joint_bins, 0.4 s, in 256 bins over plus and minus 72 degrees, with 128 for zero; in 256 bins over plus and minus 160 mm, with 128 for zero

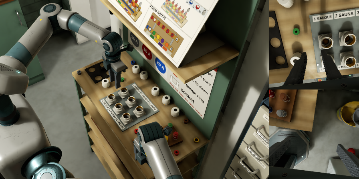R joints 104 68 -90 140 -76 94 -104, 387 -314 114, -1 0 -100, -5 -100 0, 128. L joints 95 38 -91 112 -85 91 -108, 550 159 75, -1 0 -100, -4 -100 0, 40. Torso joints 640. Base. Camera 54 -696 1202, 37 52 -77, 81 -59 -1

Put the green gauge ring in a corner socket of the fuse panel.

128 128 128 128 128 128 128 255 125 129 128 111 125 128 110 80 128 128 128 128
